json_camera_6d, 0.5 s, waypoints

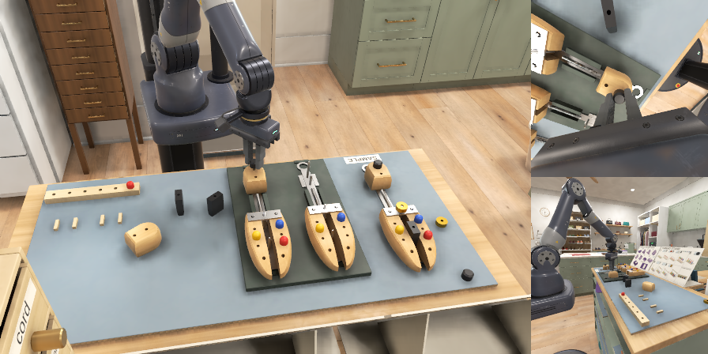R -27 -38 1089, -1 77 64, -81 -38 44, 21. Base. Camera 766, 1 -77 -64
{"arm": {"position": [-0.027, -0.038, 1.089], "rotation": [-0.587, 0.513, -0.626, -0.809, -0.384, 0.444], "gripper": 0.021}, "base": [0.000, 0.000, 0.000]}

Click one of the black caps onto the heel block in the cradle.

{"arm": {"position": [-0.028, -0.024, 1.102], "rotation": [-0.587, 0.513, -0.626, -0.809, -0.385, 0.444], "gripper": 0.012}, "base": [0.000, 0.000, 0.000]}
